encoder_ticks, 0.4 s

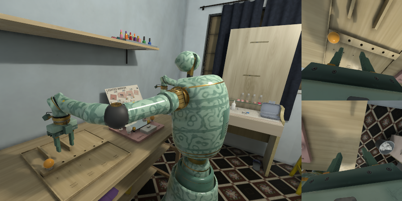R joints 80 62 -58 117 135 -134 82, 457 -305 144, 0 -1 -100, 34 -94 1, 62. L joints 83 81 -68 74 123 -112 36, 458 609 107, -1 -1 -100, 12 -99 1, 51. Torso joints 230. Base. Camera -184 871 500, 54 -80 -26, -82 -57 5
2963,2751,1391,3384,3589,524,2978,62,2994,2965,1270,2890,3449,778,2458,51,230,0,0,2048

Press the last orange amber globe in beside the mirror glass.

2963,2751,1391,3384,3589,524,2978,62,3020,2864,1293,2587,3389,772,2431,51,230,0,0,2048
